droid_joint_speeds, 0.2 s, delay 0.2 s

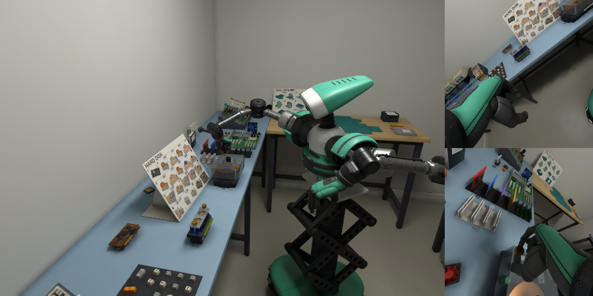R joints 126 59 -125 93 92 -115 161, 442 -418 109, -1 0 -100, -70 -72 1, 8, tips 18 31 106, 18 63 107, 6 45 63, -10 43 56, -22 42 51. L joints 81 121 -56 124 123 -68 -24, 330 402 224, -1 0 -100, -87 50 1, 21, tips 15 -22 125, 15 -72 126, 7 -43 74, -10 -40 66, -21 -39 60. Torso joints 234. Base. Camera 834 1079 762, -24 -90 -37, -96 26 -2

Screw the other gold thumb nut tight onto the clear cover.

[0.15, 0.26, -0.03, 0.58, -0.65, 0.18, -0.86, 0.90, 0.000, -0.010, 0.005, 0.000, 0.010, 0.003, 0.000, 0.000, 0.000, 0.000, 0.000, 0.000, 0.000, 0.000, 0.000, 0.00, 0.01, 0.00, 0.00, 0.00, 0.00, 0.00, 0.78, 0.000, 0.000, 0.000, 0.000, 0.000, 0.000, 0.000, 0.000, 0.000, 0.000, 0.000, 0.000, 0.000, 0.000, 0.000, 0.000, 0.000, 0.000, 0.00]
